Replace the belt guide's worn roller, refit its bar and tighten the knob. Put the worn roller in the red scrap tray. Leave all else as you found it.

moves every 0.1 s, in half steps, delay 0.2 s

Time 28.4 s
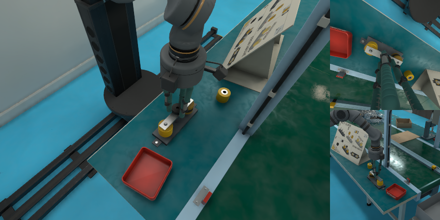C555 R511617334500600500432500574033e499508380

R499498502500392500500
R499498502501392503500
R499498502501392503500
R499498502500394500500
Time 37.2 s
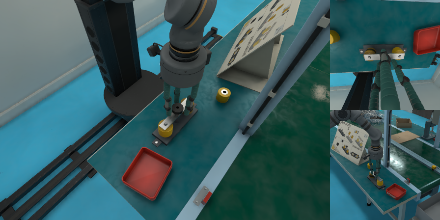C555 R511616334500600500486500401044e494506377

R500500500498596499500
R500500500498596499500
R499500502500598500500
R500500500500598500500
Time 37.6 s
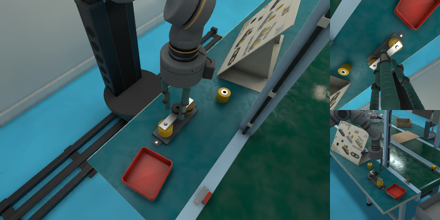C555 R511616334501600500423500436044e495506378

R500500500500596500500
R500500500500588500485
R500500500500552500500
R500500500499506502500
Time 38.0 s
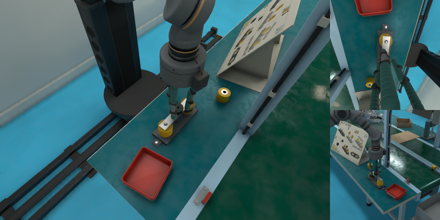C555 R511616334500600500400500503044e497507379

R500500500499458502500
R500498500500426500500
R500498500500414500500
R500500500500410500493
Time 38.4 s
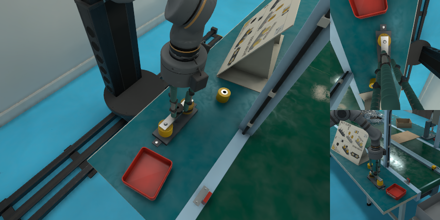C555 R511616334500600500402500481033e497506379

R500500500502410501504
R500498500502418501500
R500496500500450500500
R500494500
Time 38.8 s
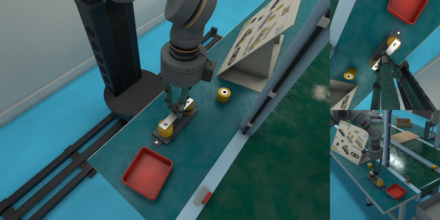C555 R511616334500600500435500424033e496506378

R500496500500498500500
hold
hold
hold
hold
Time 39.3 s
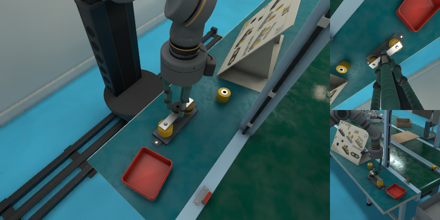C555 R511615334500600500441500420033e495505378

hold
R500502500
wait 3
R499480502500504500500
R492466504500510500500
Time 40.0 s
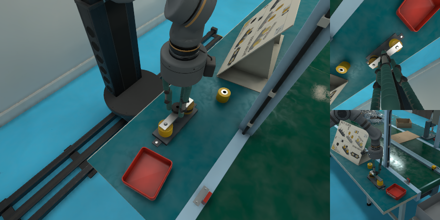C555 R511616334500600500441500420033e495505378

R465486512501528498500
R438518521501546498500
R427544523500552500500
R431558523502550501500
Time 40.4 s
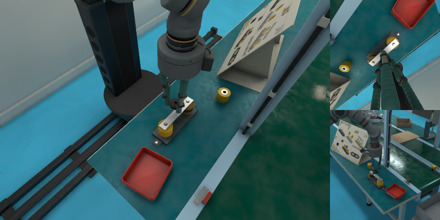C555 R506613336500600500429500430033e491501380

R452566518502542501500
R472566510500530500500
R488552504499516502500
R496534502499508502500
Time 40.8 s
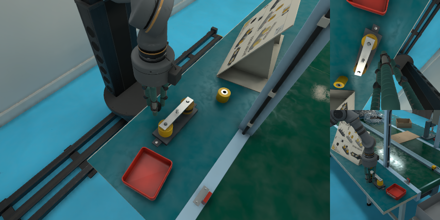C555 R493626340500600501409501458033e486507375

R500518500
R500510500
R500506500
R500504500500500500517
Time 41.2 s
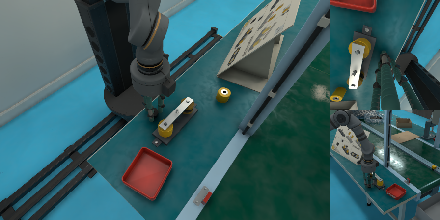C555 R492632340500600500407500464033e486510373

hold
hold
hold
hold
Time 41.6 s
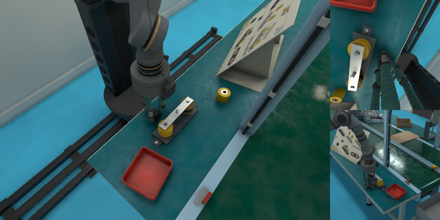C555 R492633340500600500407500464044e486510372

hold
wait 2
R500478500
R503456499
R511434498500492500500
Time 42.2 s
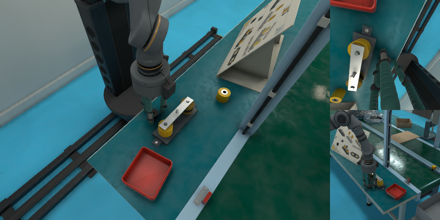C555 R492633341500600500407500464050e486509373

R521426495500480500503
R531444490500454500500
R537468489502426501503
R543486486502414501500
